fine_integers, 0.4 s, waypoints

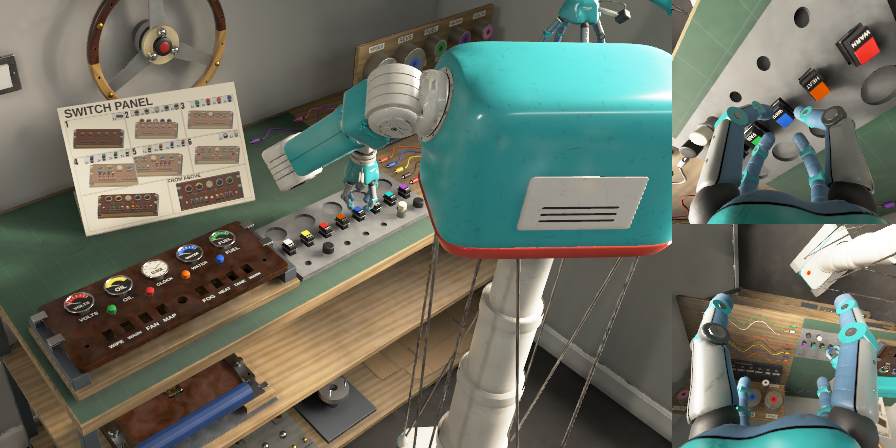R 387 -160 474, 0 0 -100, 0 100 0, 126, tips 0 -73 123, 72 0 123, 0 72 123, -72 0 123. L 411 259 64, 0 0 -100, -58 82 0, 35, tips 0 24 123, 24 0 123, 0 -24 123, -24 0 123. Base. Camera -996 509 1111, 78 -11 -62, -9 -99 6
38719,-15971,47413,6,-31394,5,12610,0,-7255,12322,7238,0,12328,0,7237,12328,-7238,0,12328,41108,25858,6386,-9476,29931,-46,3465,0,2399,12347,2427,0,12335,0,-2406,12327,-2393,0,12304,0,0,0

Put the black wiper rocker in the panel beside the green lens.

38692,-15956,47421,6,-31403,7,12610,0,-7253,12323,7235,0,12329,0,7235,12329,-7235,0,12329,41301,25687,4194,-9488,29932,-46,3490,0,2471,12298,2432,0,12341,0,-2367,12287,-2440,0,12267,-2,0,5
